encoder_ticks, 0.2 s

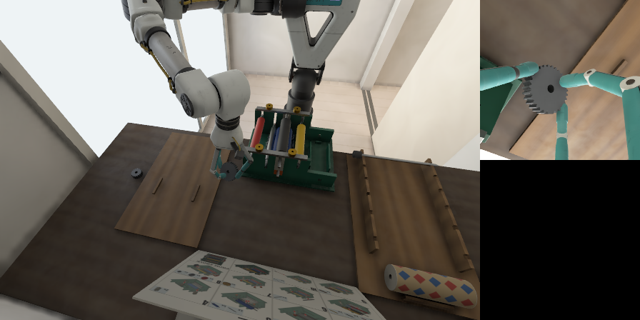R joints 106 46 -115 97 -90 75 -47, 548 -211 83, 7 -9 -99, 12 -99 10, 40, tips 0 -36 199, 5 3 193, -30 21 200. Torso joints 318. Base. Camera 922 -52 644, -61 -18 -77, -24 97 -4
3259,2566,741,3152,1027,2902,1516,40,0,-36,199,5,3,193,-30,21,200,318,0,0,2048

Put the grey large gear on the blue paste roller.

3162,2467,808,2928,1274,2984,1229,25,1,-14,194,5,3,193,-10,-8,191,317,0,0,2048
